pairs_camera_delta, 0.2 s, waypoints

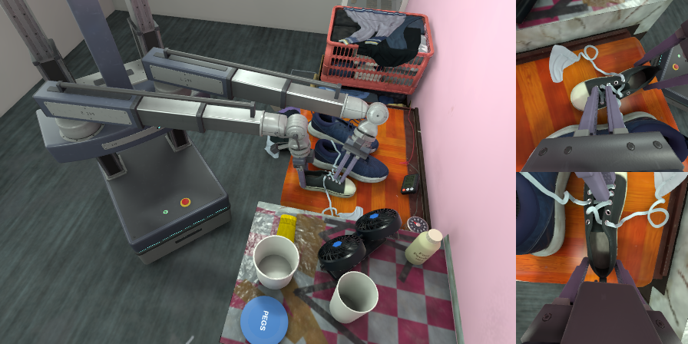R 163 20 1089, 21 63 74, -25 77 -59, 49. L 276 17 1052, -36 82 45, -87 -47 16, 13. Camera 912, -1 -61 -80

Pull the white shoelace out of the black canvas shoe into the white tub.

R: position x=+0 y=+1 z=+0 rotation rx=+0.2 ry=+0.0 rz=+0.2 grip=-10 | L: position x=+0 y=+1 z=+1 rotation rx=+0.6 ry=+0.2 rz=-0.4
